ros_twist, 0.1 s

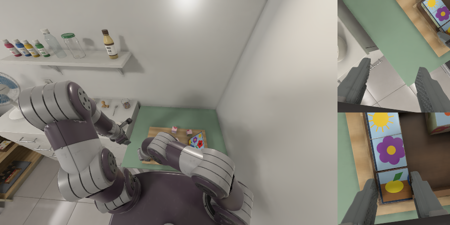R 318 161 57, 34 0 -94, 1 -100 1, 49. L 336 304 244, 30 0 -96, -72 -65 -23, 66. Base. Camera 19 9 874, 65 5 -75, 8 -100 0

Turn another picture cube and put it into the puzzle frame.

right_twist: {linear: {x: -0.002, y: 0.002, z: 0.073}, angular: {x: 0.00, y: 0.00, z: 0.00}}
right_gripper: {position: 0.056}
left_twist: {linear: {x: 0.000, y: 0.000, z: 0.000}, angular: {x: 0.00, y: 0.00, z: 0.00}}
left_gripper: {position: 0.066}
cmd_vel: {linear: {x: 0.000, y: 0.000}, angular: {z: 0.00}}
